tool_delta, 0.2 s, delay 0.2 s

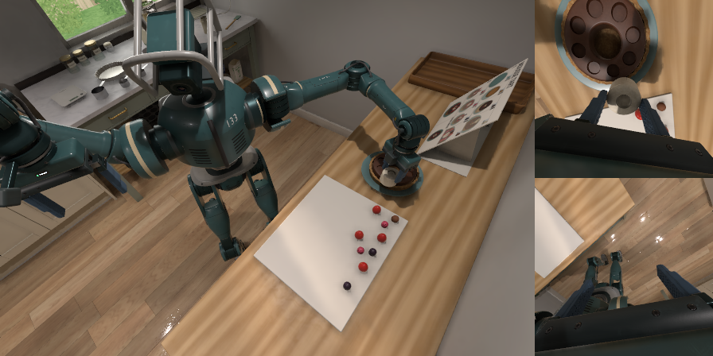R -389 363 252, 0 100 0, -92 0 -40, 110. L 360 713 525, 1 100 0, 35 0 -94, 57. Base. Camera 833, -9 80 60, 99 11 0

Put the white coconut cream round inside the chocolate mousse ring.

L572450505500500498495 B500500500
